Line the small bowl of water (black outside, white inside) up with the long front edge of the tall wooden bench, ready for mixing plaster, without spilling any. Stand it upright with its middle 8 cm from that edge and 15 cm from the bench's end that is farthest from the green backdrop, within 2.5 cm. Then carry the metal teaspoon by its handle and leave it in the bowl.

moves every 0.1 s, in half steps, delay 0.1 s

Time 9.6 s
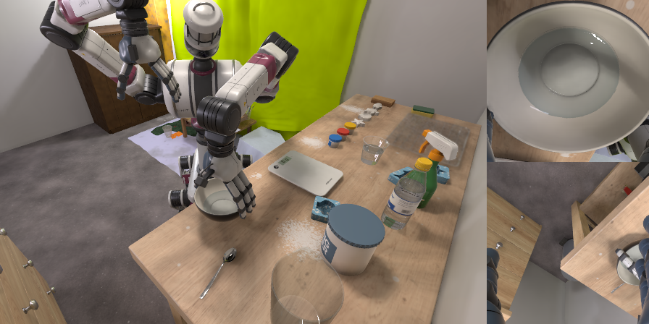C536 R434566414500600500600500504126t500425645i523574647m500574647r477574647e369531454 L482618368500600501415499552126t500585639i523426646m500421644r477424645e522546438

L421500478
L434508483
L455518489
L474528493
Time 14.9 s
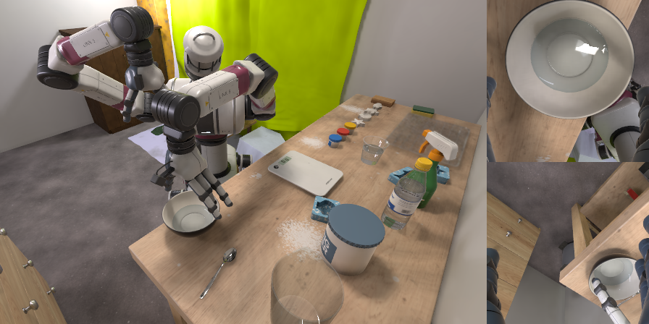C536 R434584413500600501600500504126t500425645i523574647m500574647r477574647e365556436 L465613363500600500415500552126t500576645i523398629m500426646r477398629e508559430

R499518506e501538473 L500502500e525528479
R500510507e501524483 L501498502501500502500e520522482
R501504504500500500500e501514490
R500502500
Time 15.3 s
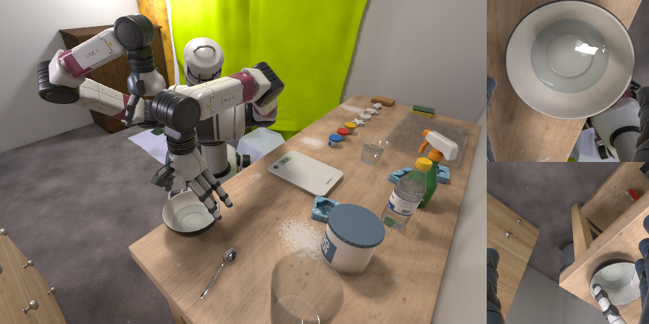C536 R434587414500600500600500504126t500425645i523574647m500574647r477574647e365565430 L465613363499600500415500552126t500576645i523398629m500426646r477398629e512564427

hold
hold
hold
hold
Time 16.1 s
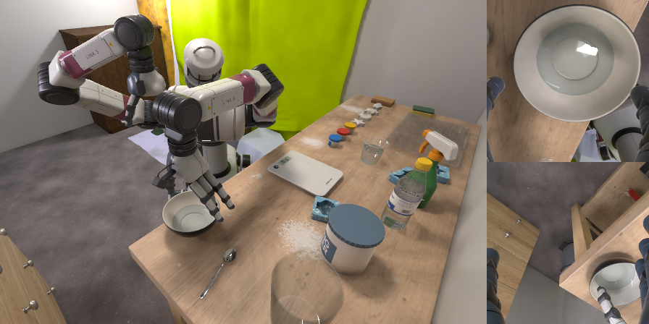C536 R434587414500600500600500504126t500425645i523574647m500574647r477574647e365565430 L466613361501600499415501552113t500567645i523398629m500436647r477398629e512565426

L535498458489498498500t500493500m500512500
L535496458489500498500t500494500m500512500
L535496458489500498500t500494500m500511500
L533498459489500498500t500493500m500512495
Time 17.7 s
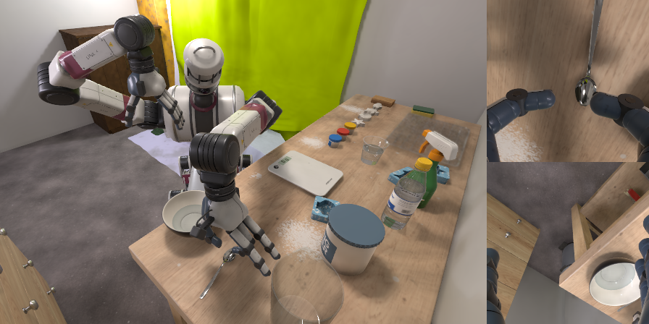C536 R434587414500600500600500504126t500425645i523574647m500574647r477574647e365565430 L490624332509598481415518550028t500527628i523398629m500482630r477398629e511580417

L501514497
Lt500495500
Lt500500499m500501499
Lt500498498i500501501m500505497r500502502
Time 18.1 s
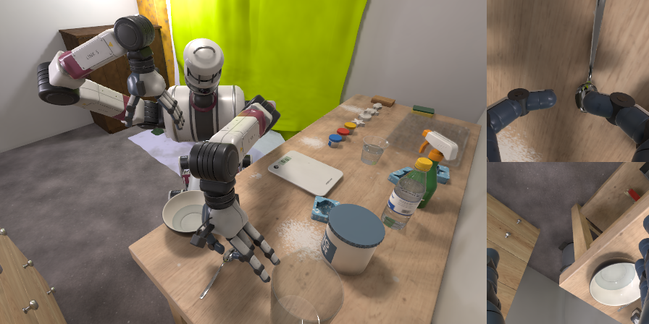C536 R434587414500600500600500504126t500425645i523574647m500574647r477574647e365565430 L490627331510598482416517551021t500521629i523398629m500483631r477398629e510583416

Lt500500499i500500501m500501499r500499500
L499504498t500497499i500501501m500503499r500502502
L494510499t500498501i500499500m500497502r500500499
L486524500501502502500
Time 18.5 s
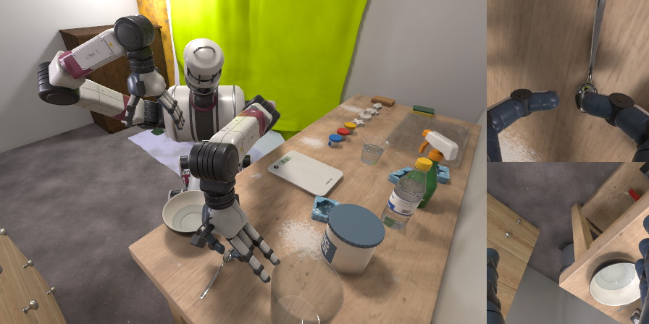C536 R434587414500600500600500504126t500425645i523574647m500574647r477574647e365565430 L490627331510598482415518550017t500520628i523398630m500486629r477399630e510583416

L478538500503502501500r500497497
L478544500503502501500
R500500500 L484544498r500496496
L493536500r500496496
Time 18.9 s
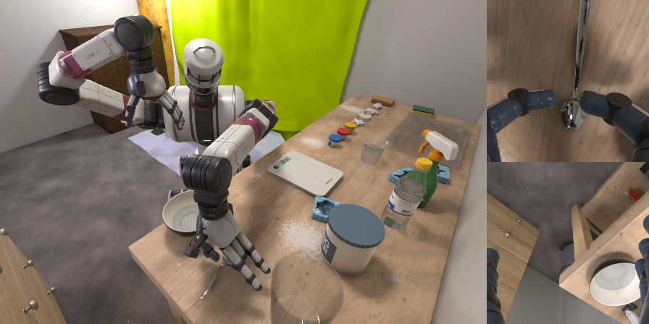C536 R434587414500600500600500504126t500425645i523574647m500574647r477574647e365565430 L486635331509598484416516552019t500519629i523397629m500483631r477400632e508586415

L497526499501500502500
L498516501e509508496
hold
hold
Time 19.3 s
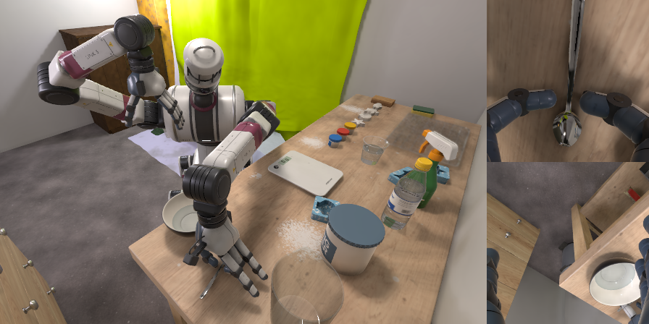C536 R434587414500600500600500504126t500425645i523574647m500574647r477574647e365565430 L485640331508598484416515552019t500519629i523397629m500483631r477401632e510587414

hold
hold
L501502497t500496500m500504500r500497497
L499504496t500495500m500505500
Lt500495500m500505500
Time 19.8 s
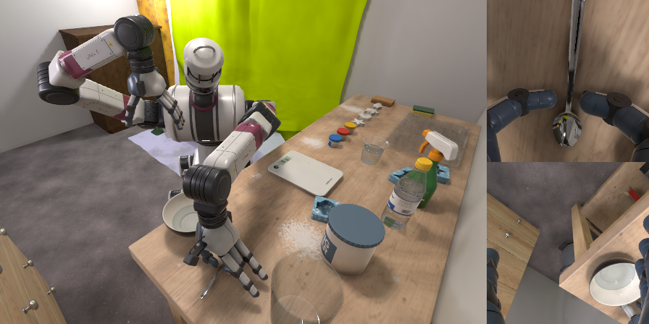C536 R434587414500600500600500504126t500425645i523574647m500574647r477574647e365565430 L485640331508598484416515552018t500519629i523397629m500483631r477401632e510588414

Lt500496500m500505500
Lt500497500m500505500
Lt500497500m500505500
Lt500496500m500505500
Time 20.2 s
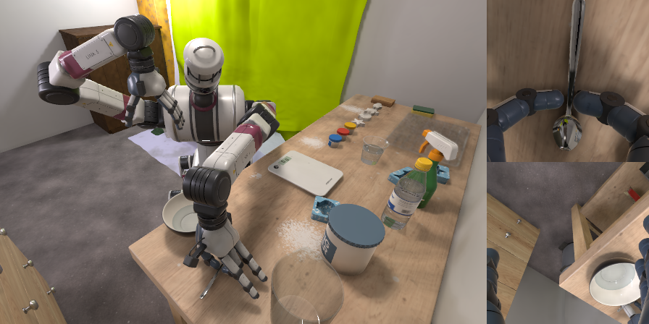C536 R434587414500600500600500504126t500425645i523574647m500574647r477574647e365565430 L485640331508598484416515552006t500514629i523397629m500490631r477401633e509589414

Lt500496500m500505500
Lt500500499m500502499
L500500500t500499498i500503503m500505496r500498498
L500494500t500498497i500506505r500501501
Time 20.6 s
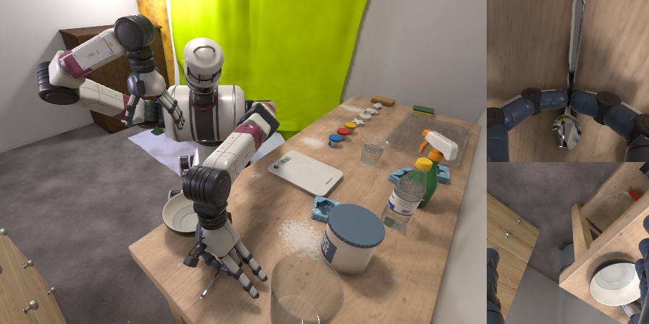C536 R434587414500600500600500504126t500425645i523574647m500574647r477574647e365565430 L485640331508598484416516552001t500511630i523397629m500492632r477401633e509589414

L500482500t500496498i500506505m500506497r500504503
L500468500494500502500i500506505m500505498r500504503
L500460500489500502500t500497499i500506505r500504503
L501460502489500502500i500506505r500505503
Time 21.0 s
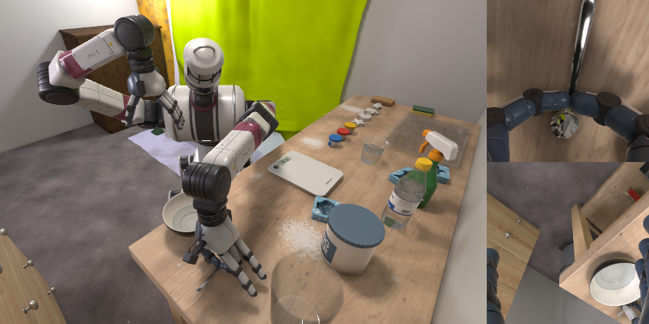C536 R434587414500600500600500504126t500425645i523574647m500574647r477574647e365565430 L485637331508598483416516552000t500511628i523403634m500494630r477405636e510587414

L499470503494500502500
L500486500r500504502
L502494499498500501500r500505503
L500500500r500506503
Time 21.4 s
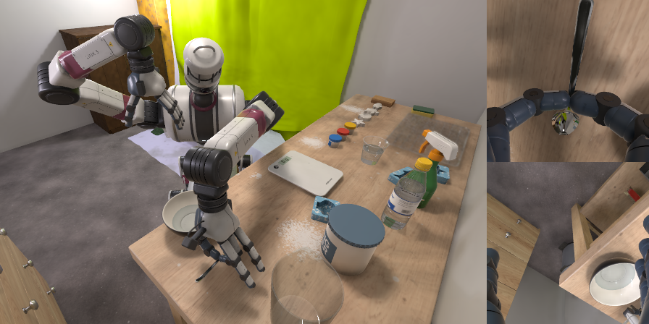C536 R434587414500600500600500504126t500425645i523574647m500574647r477574647e365565430 L485630331507597478416518551000t500511628i523409638m500494630r477411639e512581417

hold
Lr500504502
L500494500
L498484501
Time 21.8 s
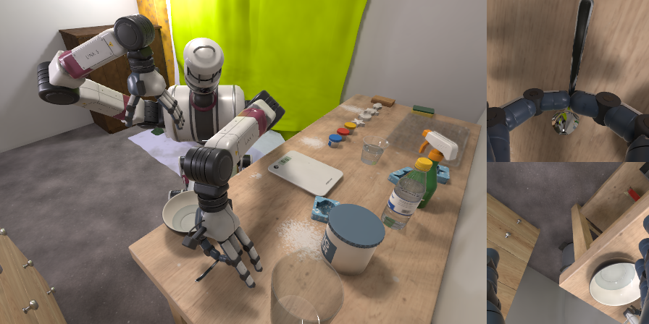C536 R434587414500600500600500504126t500425645i523574647m500574647r477574647e365565430 L485630331507597477416518551000t500511628i523409639m500494630r477417642e513580417

L498466504496500501500
L496446505493500500500
L491430515492500503500
L478430531494500506500
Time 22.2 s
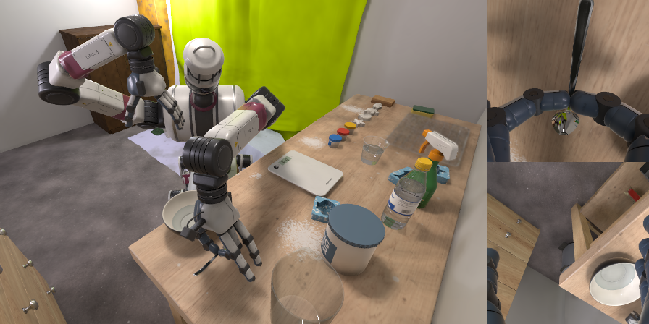C536 R434587414500600500600500504126t500425645i523574647m500574647r477574647e365565430 L485624331507597475416519550000t500511629i523409639m500494630r477418643e513577418

L465446552497500507500e526444533
L452470569501502509500e535446535
L444490579505502511500e548464526
L441496582505502511500e550482515
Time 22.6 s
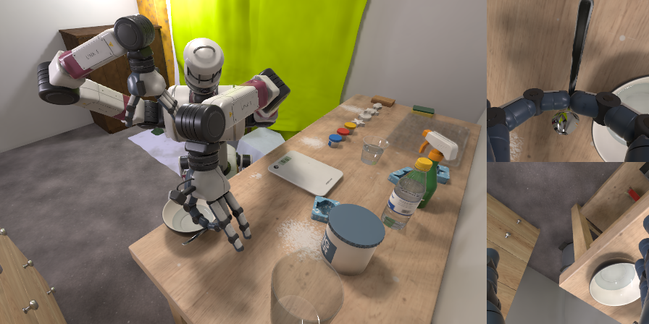C536 R434587414500600500600500504126t500425645i523574647m500574647r477574647e365565430 L478613341502596472415517550000t500511629i523409639m500494630r477418643e517566425

L448508574502504511500e549494506
L461532557499504510500e546502501
L476554537495502508500e544516490
L489564517492502505500e546532482
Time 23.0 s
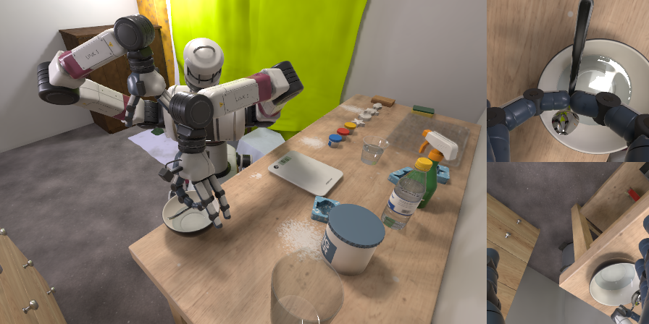C536 R434587414500600500600500504126t500425645i523574647m500574647r477574647e365565430 L467615356495596473415510552000t500511629i523409639m500494630r477418643e527563427

L499560506493502504500e540540477
L500546500495500503500e531540478
L500530500e520532482
L500522500e510524486
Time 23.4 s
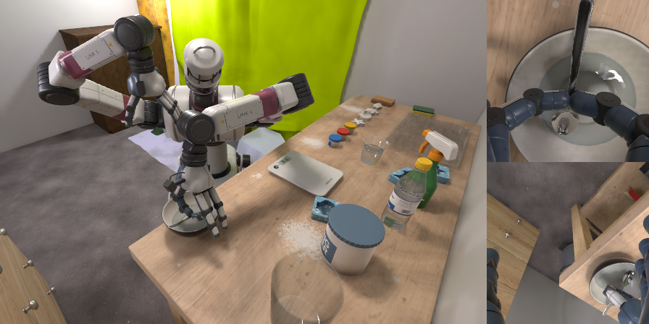C536 R434587414500600500600500504126t500425645i523574647m500574647r477574647e365565430 L466627358492594468415510552000t500511629i523409639m500494630r477418643e535570423

L500516500e506516491
hold
hold
hold
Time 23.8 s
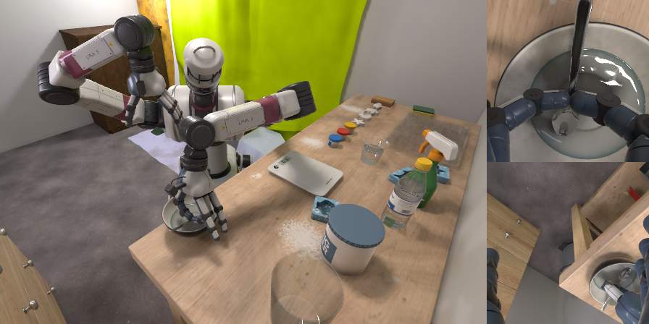C536 R434587414500600500600500504126t500425645i523574647m500574647r477574647e365565430 L466630358492594467415510552000t500511629i523409639m500494630r477418643e537574422

hold
Lt500499500m500503499
Lt500499500m500501500
Lt500502500m500498500
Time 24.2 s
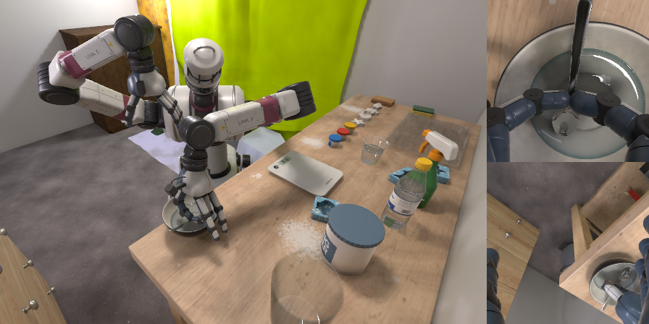C536 R434587414500600500600500504126t500425645i523574647m500574647r477574647e365565430 L466630358492594467415510552000t500511628i523409639m500494630r477418643e537574422

Lt500503500m500497500
Lt500505500m500495500
Lt500508500i500497498m500491500r500494497
L500500500t500505500i500493495r500488493
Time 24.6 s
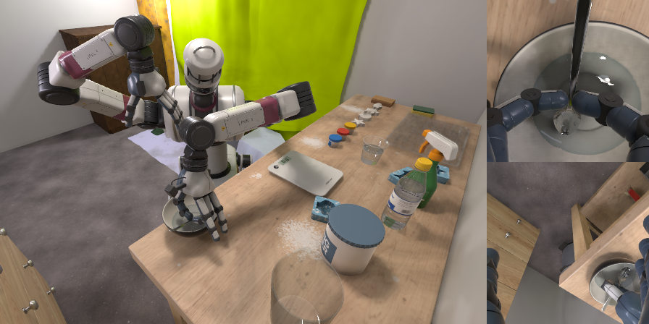C536 R434587414500600500600500504126t500425645i523574647m500574647r477574647e365565430 L466630358492594467415510552004t500513629i523409639m500492630r477418643e537574421

Lt500502500i500491493r500485490
Li500492494r500487491
Li500496496r500491493
Li500496496r500495496
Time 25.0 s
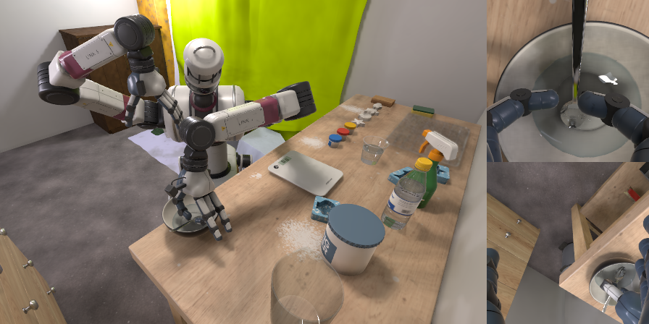C536 R434587414500600500600500504126t500425645i523574647m500574647r477574647e365565430 L466630358492594467415510552015t500518628i523402633m500485630r477403634e537574421

Lr500498498
Li500496496r500497497
hold
hold
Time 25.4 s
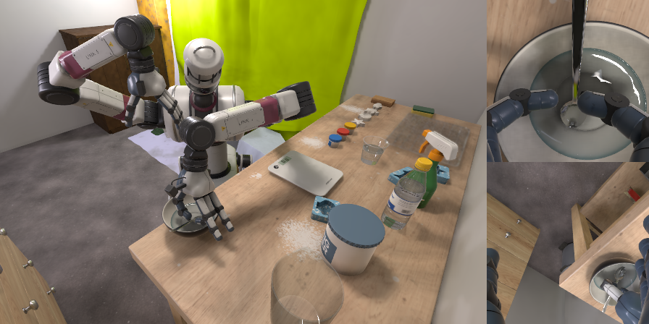C536 R434587414500600500600500504126t500425645i523574647m500574647r477574647e365565430 L466630358492594467415510552016t500517628i523402633m500484630r477400631e537574421

L500492500t500509501i500493494m500491500r500496497
L500480500t500517501m500483501e502504496
L500460500t500519507i500496496m500476512r500498498e502504496
L502444499t500522515m500482514e498506494
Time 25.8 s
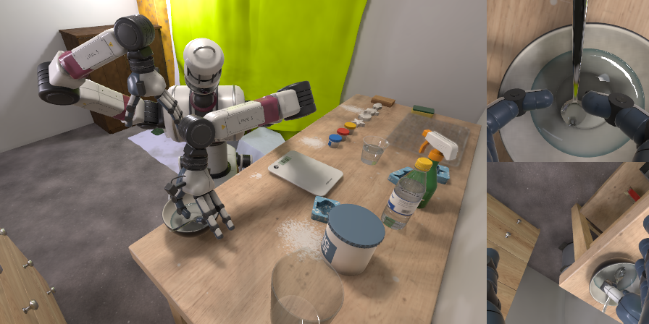C536 R434587414500600500600500504126t500425645i523574647m500574647r477574647e365565430 L466628358492594467415510552029t500524629i523398630m500477631r477398630e537574421

L506426498503500498500t500517514e489498498
L513414498509500496500m500493506e477490501
L521408499518498495500i500498498
L528412499524498494500t500502501
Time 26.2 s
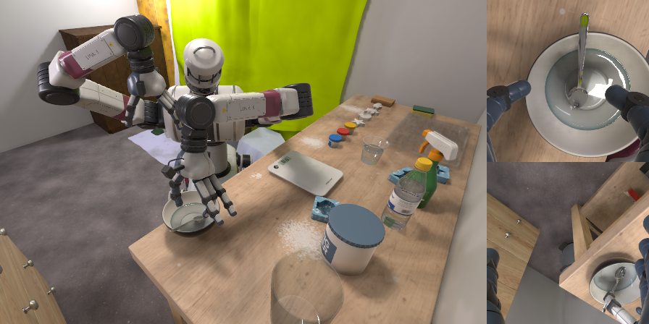C536 R434587414500600500600500504126t500425645i523574647m500574647r477574647e365565430 L467613358493595470415510552070t500545644i523401633m500457645r477397629e535573421

L528424499524498494500i500498498
L525438498520498494500
L517456501514500496500i500495495
L510474501508500497500
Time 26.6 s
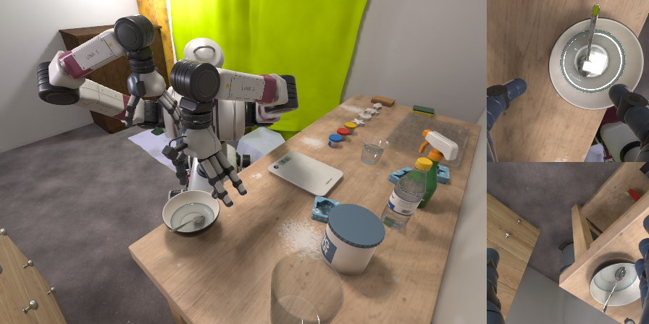C536 R434587414500600500600500504126t500425645i523574647m500574647r477574647e365565430 L473597358496599486415504552076t500548645i523403634m500454647r477397629e523569423

L504488499
L502496499
hold
hold
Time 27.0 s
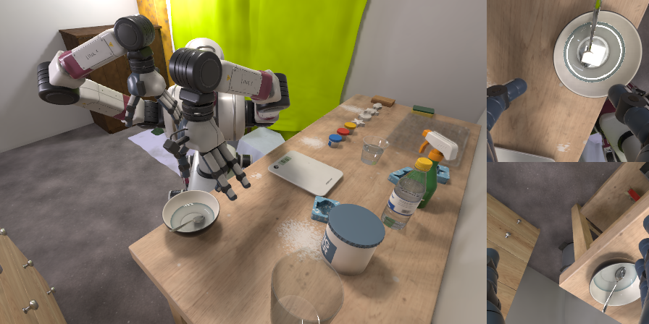C536 R434587414500600500600500504126t500425645i523574647m500574647r477574647e365565430 L474594358497599490415503552075t500547645i523402633m500454647r477397629e518568423

hold
L500500500502500499500
hold
hold
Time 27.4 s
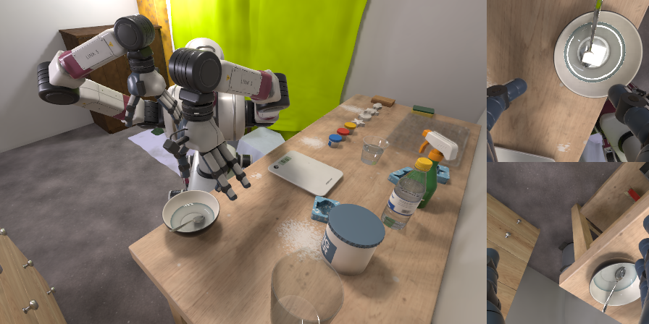C536 R434587414500600500600500504126t500425645i523574647m500574647r477574647e365565430 L474594358498599490415503552075t500547645i523402633m500454647r477397629e518568423

hold
hold
hold
hold
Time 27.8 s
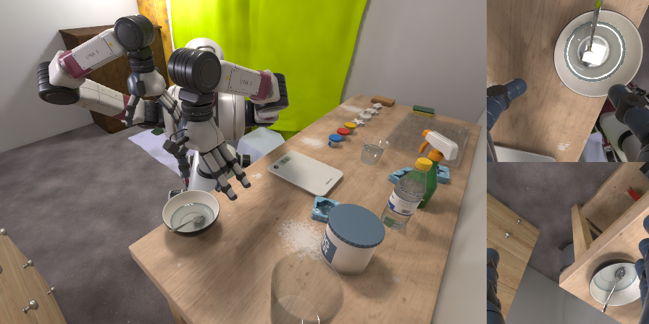C536 R434587414500600500600500504126t500425645i523574647m500574647r477574647e365565430 L474594358498600490415503552075t500547645i523402633m500454647r477397629e517569423

hold
hold
hold
hold
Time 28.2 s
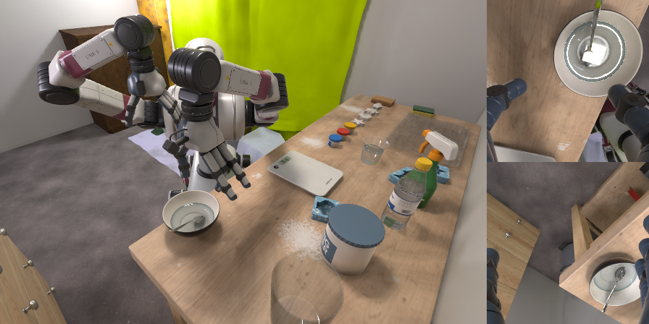C536 R434587414500600500600500504126t500425645i523574647m500574647r477574647e365565430 L474594358498600490415503552075t500547645i523402633m500454647r477397629e517569423

hold
hold
hold
hold
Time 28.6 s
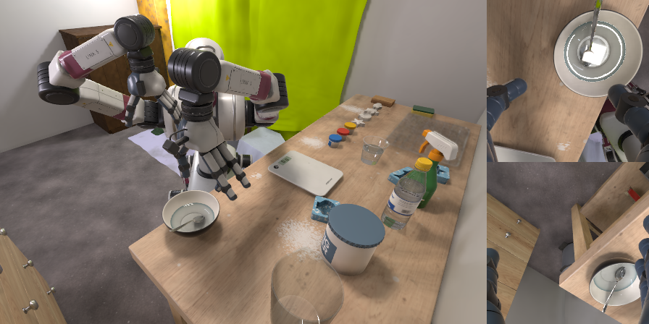C536 R434587414500600500600500504126t500425645i523574647m500574647r477574647e365565430 L474594358498600490415503552075t500547645i523402633m500454647r477397629e517569423

done
